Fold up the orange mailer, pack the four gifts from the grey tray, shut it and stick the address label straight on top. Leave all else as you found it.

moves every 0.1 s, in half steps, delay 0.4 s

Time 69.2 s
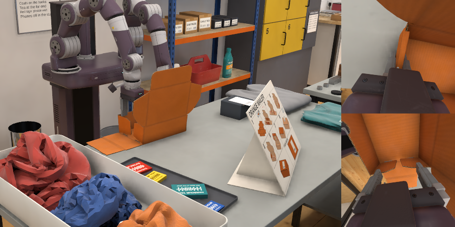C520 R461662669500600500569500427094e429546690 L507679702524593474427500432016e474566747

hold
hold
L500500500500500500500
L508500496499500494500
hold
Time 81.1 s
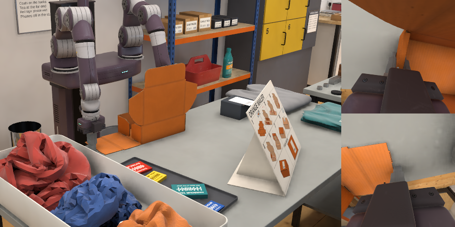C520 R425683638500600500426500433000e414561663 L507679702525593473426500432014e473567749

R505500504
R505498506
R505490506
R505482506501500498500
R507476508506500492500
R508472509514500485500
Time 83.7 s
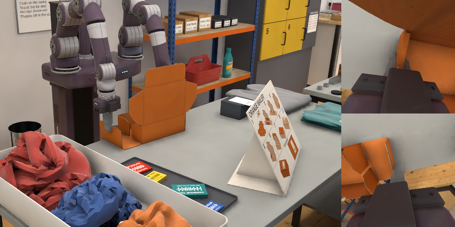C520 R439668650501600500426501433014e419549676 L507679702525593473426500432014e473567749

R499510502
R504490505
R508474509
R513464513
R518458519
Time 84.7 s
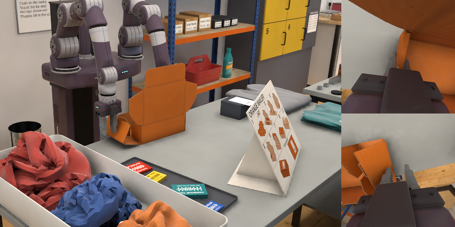C520 R440668651500600500426500433035e420548678 L507679702525593473426500433014e473567749

R547486544
R546492542
R542500540
R537508534
R525514519
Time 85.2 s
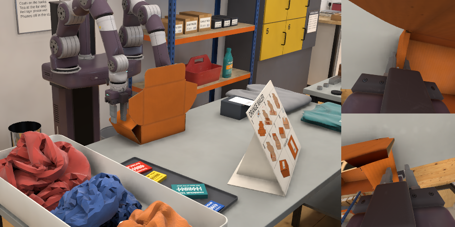C520 R450660660500600499425499433035e423544685 L507679702525593473426500433014e473567749

R514520505498500496500
R510530493489500489500
R512538484481500483500
R514542478476500479500
R515542477474500478500
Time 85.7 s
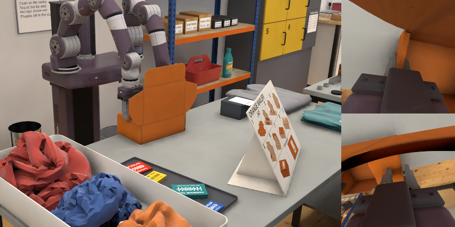C520 R460661669500600499426500433036e429545690 L507679702525593472426500433014e473567749

R513538480477500477500 L503506500
R509532482480500480500 L502498501
R504526485482500484500 L502492501
R500514493487500490500 L500492500
hold
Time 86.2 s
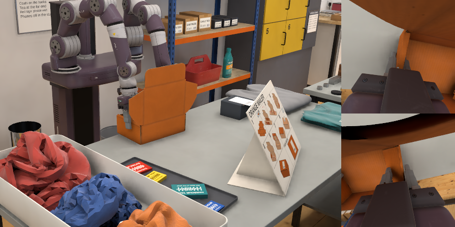C520 R463672664516597482426500433036e427555693 L507679702525593472426499432014e473567749

hold
hold
R497500498499500502475
hold
hold
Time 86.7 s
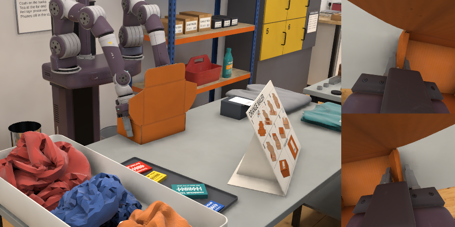C520 R464676662526593472426500433036e418564699 L507679702526592472426500433014e472567751

hold
hold
R500500500
hold
R499500502
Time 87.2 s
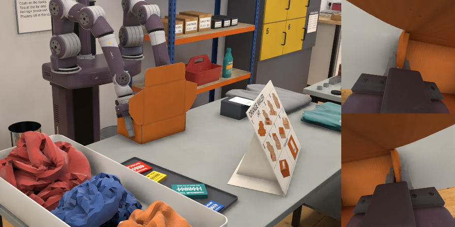C520 R464677662525593472426500433017e418564699 L507678702526592471426500433014e472567751

R499500502
R499504502
R499506502
R499508502
R499510502
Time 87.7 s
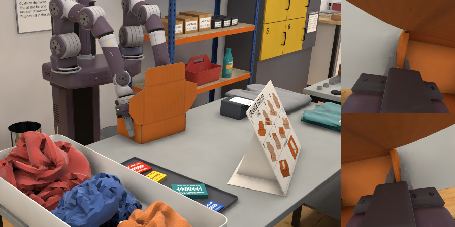C520 R464677662525593472426500433016e418565699 L507678702526592471426500433014e472567751

R499512502
R499514502
hold
R499508502500500500506
hold
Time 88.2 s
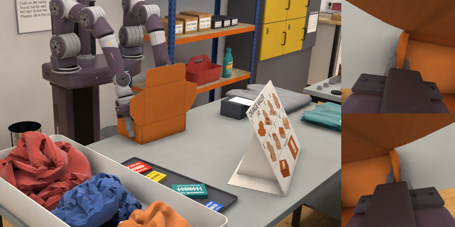C520 R464677661525593472426500433015e418565699 L507679702526593472426500432014e472567751

hold
hold
hold
R498510503
R498512503
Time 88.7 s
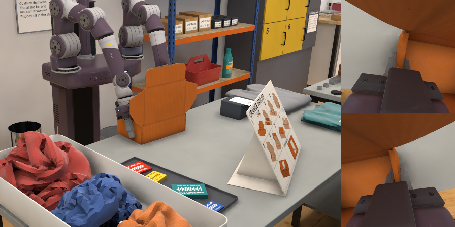C520 R464678661525593472426500433015e418566698 L507679702526592472426500432014e472567751

R499514502
R499514502
R499514502
R499516502
R499518502
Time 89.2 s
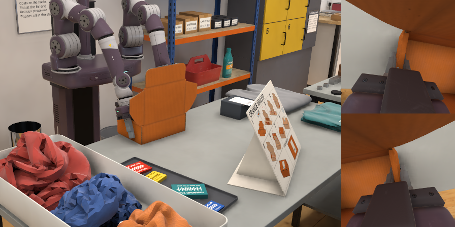C520 R464679661525593472426500433015e419567698 L507679702526592472426500432014e472567751

R499520502
R499522502e498524503
Re496524505
R500520500
R500520500
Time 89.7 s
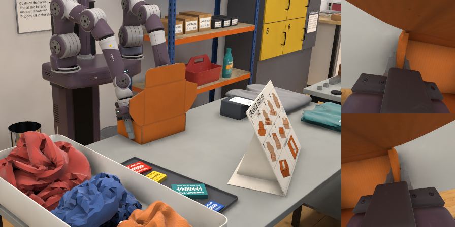C520 R464679662525593473426500433015e419567698 L507679702526592472426500432014e472567751

hold
hold
hold
R500520500
R498522499
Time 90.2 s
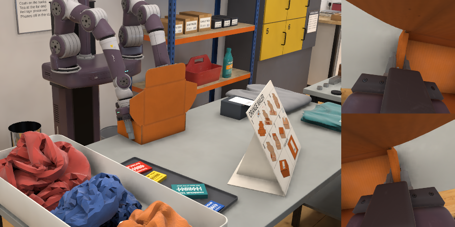C520 R464680662524593473426500433015e420567697 L507679702526592472426500432014e472567751

R498524499
hold
R498526499e490532510
Re490532510
hold
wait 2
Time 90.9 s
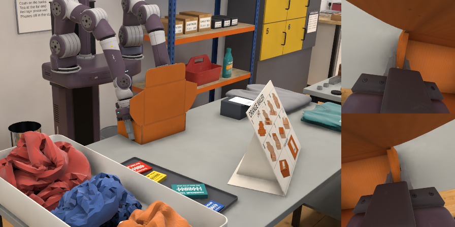C520 R464680662524593474426500433015e421566697 L507678702526592471426500432014e472567751

R500520497
R500516497
R500510497
R500506497
R500502497
R500498497
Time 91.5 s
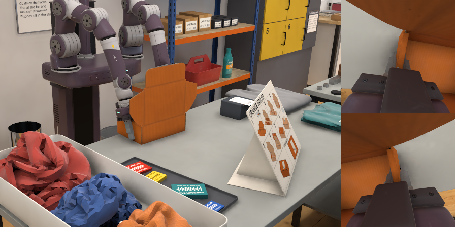C520 R464680662524594474426500433015e422566696 L507678702526592471426500432014e472567751

R500496497 L500498500
R500496497
hold
hold
hold
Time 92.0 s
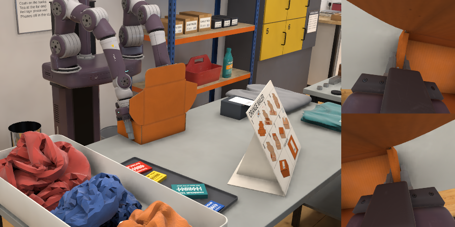C520 R464680662524593473426500433015e420566697 L507678702526592471426500433014e472567751

R500500500498500499504
hold
hold
hold
hold
hold
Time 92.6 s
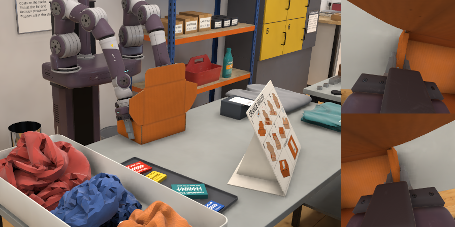C520 R464680661524593473426500433013e420566697 L507678702526592471426500433014e472567751

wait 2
R500502500
R500506500
R498508499
R498510499
R498512499
R498514499
R498518499
R498520499
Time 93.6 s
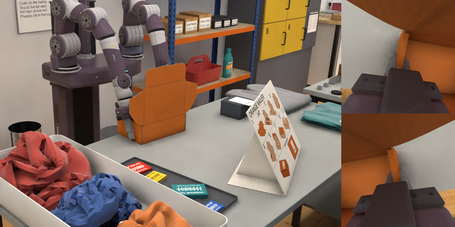C520 R464680661524593473426500433013e420566697 L507679702526592472426500433014e472567751

R498522499
R498522499
hold
hold
L498502499
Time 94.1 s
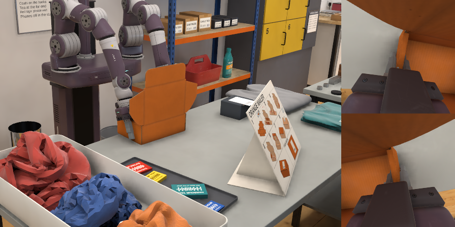C520 R464680661524593473426500433014e420567697 L507678702526592472426500432014e472567751

L498504499
L500508497
R498520499 L500510500
L500514500
L500516500
L501518498
R498522499 L501520498
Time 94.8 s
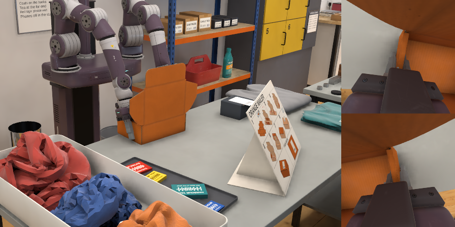C520 R464680662524593473426500433013e421567697 L507679702526592471426500432014e472568751

L501522498
R498524499 L501524498
L501524498
L501526498
R498526499 L502526497
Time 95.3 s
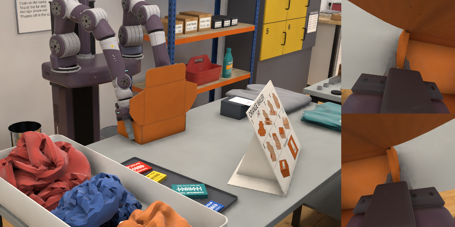C520 R464680662524593473426500433013e421567696 L507679702526593472426500432014e473568750

L502526497
L502526497
hold
R498520499 L502520497
R502502497500500500500 L502502497500500500500
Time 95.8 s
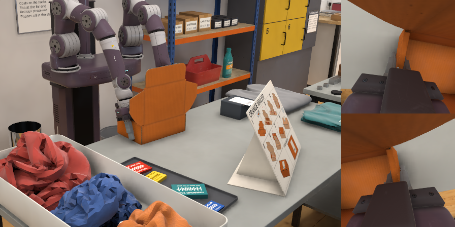C520 R464680662524593473426500433013e421567696 L507680702525593473426500432014e474568749

L511502483495502496500
L504504495
hold
hold
R504498498 L502500497
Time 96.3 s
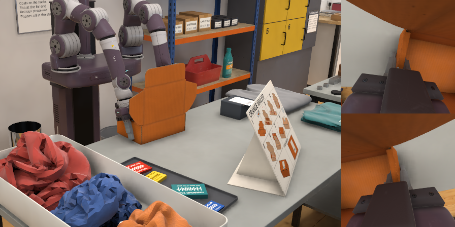C520 R463680662523594474426500433014e422566696 L506680703523594475427500432014e475566747

R504496498 L502498497
hold
R500496500
R500496500
hold
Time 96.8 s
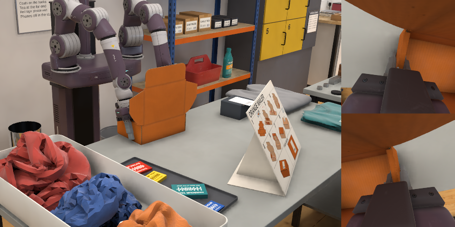C520 R464680661523594474426500433013e422566696 L507680702523594475426500432014e475566747

hold
B503495505
B509486514
B516476524
R499502494 B523467533
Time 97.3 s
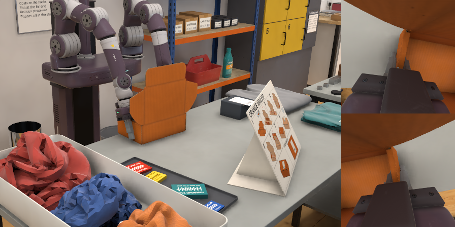C520 R464680661524594474426500433013e421566696 L507679702523594474426499432014e475566747

B529460541
B533454548
B536450552
B538447555
B539446556
